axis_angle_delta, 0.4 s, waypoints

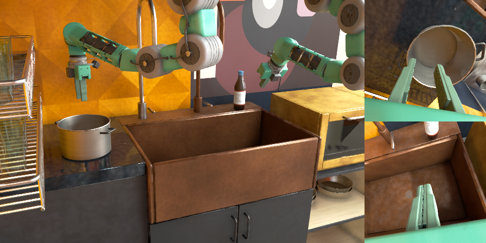R 347 -232 195, 64 1 -77, 1 -100 0, 0. L 411 533 194, -1 0 -100, -96 -28 1, 36. Base. Camera -983 631 567, 89 -33 -33, -35 -94 0

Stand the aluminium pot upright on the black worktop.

right position: -0.1 0.0 0.0
left position: -5.9 -3.2 3.8; rotation: -0.04 0.07 1.00 9.1
base: 0.0 0.0 0.0
